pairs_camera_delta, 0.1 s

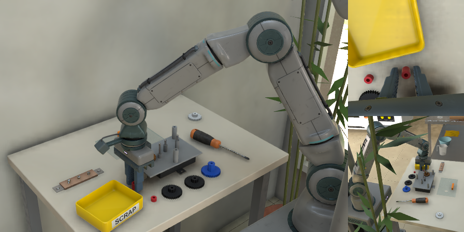R -103 175 1212, -2 87 49, -64 -38 66, 26. Camera 1617, 2 -87 -49

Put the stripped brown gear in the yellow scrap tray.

position x=+0 y=-7 z=-4
